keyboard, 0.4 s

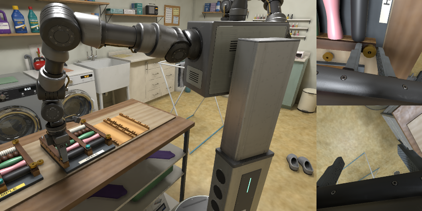R 379 129 1166, 0 100 0, -93 0 -36, 110. L -380 505 636, 0 100 0, 66 0 -75, 31. Base. Camera 582, 0 40 92, 100 -1 0

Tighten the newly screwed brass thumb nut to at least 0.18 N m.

L> d1 w1 q51
